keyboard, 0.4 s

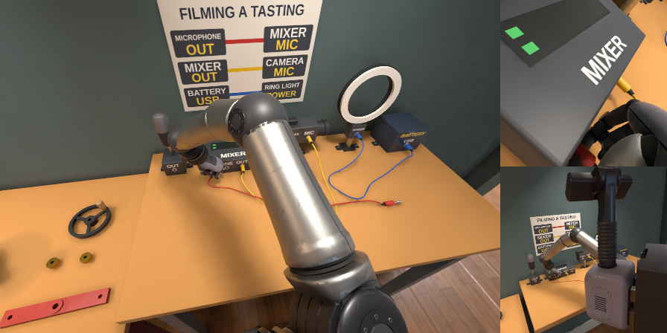R -132 533 476, -26 96 10, 96 24 15, 3, tips 16 27 90, 15 48 91, 5 38 53, -9 36 47. Base. Head -40 46. Camera 551, 0 72 70, 100 0 0

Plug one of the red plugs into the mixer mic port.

> d7 r16 s14 q1 j1 z7 thumb -1 -11 2 index -1 11 4
